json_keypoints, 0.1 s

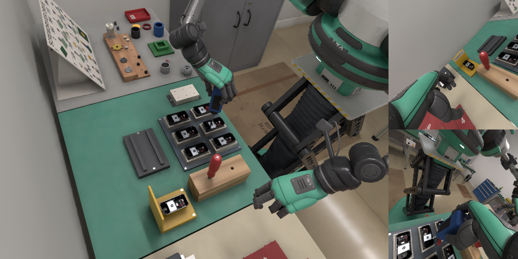R 382 -120 991, -10 8 -99, -69 71 12, 36, tips 12 21 124, 23 71 125, 5 73 125, -13 67 122, -27 67 109. L 442 241 1007, -1 -3 -100, -97 26 0, 54, tips 15 -12 124, 23 -81 125, 6 -81 126, -10 -40 66, -21 -40 59. Base. Camera 775 337 1584, -35 -49 -80, -89 45 11
{"right": {"points": [393.6, -128.8, 1110.0, 401.2, -139.5, 987.5, 362.6, -99.7, 994.4], "thumb": [12.4, 21.1, 123.9], "index": [22.6, 70.9, 125.4], "middle": [4.7, 73.2, 125.4], "ring": [-13.3, 67.0, 121.6], "little": [-27.2, 67.0, 109.1]}, "left": {"points": [443.2, 244.3, 1127.0, 406.3, 250.8, 1007.2, 477.5, 231.5, 1006.9], "thumb": [15.1, -12.2, 124.3], "index": [23.5, -80.9, 125.1], "middle": [6.1, -81.1, 125.5], "ring": [-9.8, -39.9, 66.1], "little": [-21.0, -39.5, 59.5]}, "base": [0.0, 0.0, 0.000]}

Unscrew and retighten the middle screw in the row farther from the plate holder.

{"right": {"points": [392.0, -128.6, 1110.5, 394.2, -133.8, 989.0, 366.1, -104.9, 994.0], "thumb": [17.0, 62.3, 107.8], "index": [20.2, 46.8, 117.5], "middle": [3.7, 58.2, 120.4], "ring": [-12.2, 62.6, 120.5], "little": [-27.1, 66.9, 109.1]}, "left": {"points": [442.8, 244.4, 1126.8, 405.9, 251.0, 1007.0, 477.2, 231.6, 1006.8], "thumb": [15.1, -11.7, 124.3], "index": [23.5, -81.1, 125.1], "little": [-20.7, -39.5, 59.6]}, "base": [0.1, -0.1, 0.000]}
